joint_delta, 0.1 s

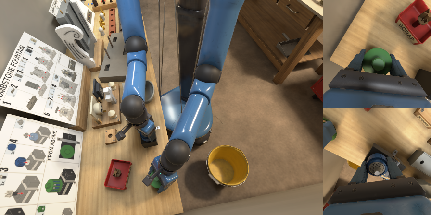R joints -36 32 69 0 -101 -139, 520 101 877, 0 0 -100, -9 -100 0, 55. L joints 8 21 74 17 -72 142, 653 230 833, 42 -22 -88, -47 -88 0, 66. Torso joints 700. Base. Camera 673 367 1518, -39 -37 -84, -52 84 -13

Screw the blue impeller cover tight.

R501499502500498564490 L500500500500500500490 B500500500
